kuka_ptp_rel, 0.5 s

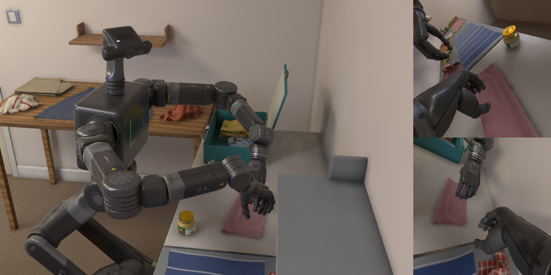R joints 97 55 -92 93 107 -55 -27, 533 -213 151, 0 1 -100, 51 86 1, 28, tips 15 25 124, 21 68 125, 4 69 125, -13 69 122, -27 71 109. L joints 90 23 -96 80 114 -53 -47, 499 -12 72, 0 0 -100, 7 100 0, 34, tips 15 -22 124, 21 -71 125, 4 -72 125, -12 -72 122, -28 -74 109. Torso joints 245. Base. Camera 644 -1337 951, -20 88 -44, 98 22 0

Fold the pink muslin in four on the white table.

R: PTP_REL {A1 0.17, A2 0.07, A3 0.09, A4 0.06, A5 0.05, A6 -0.15, A7 0.04}
R: GRIP(28.8)
L: PTP_REL {A1 -0.65, A2 -0.55, A3 -1.62, A4 -0.72, A5 0.42, A6 1.76, A7 -1.11}
L: GRIP(33.9)
SET_torso({t1 -1.2})
